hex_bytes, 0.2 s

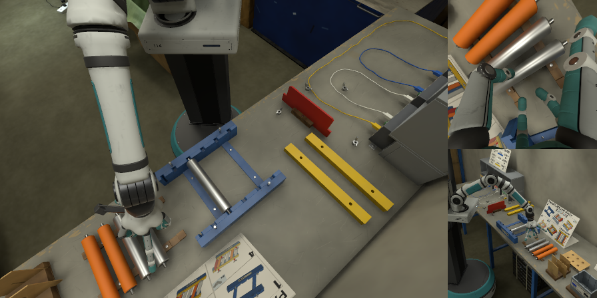R -272 632 63, -27 94 -21, 75 34 57, 53, tips 0 -35 146, 111 -36 131, 20 28 146, -20 27 146, -112 -36 130. Camera 721, -6 90 44, 100 7 0

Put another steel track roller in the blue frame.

7FF80B89E800800800A9D8008008008157F97F5800800800800800800800800800
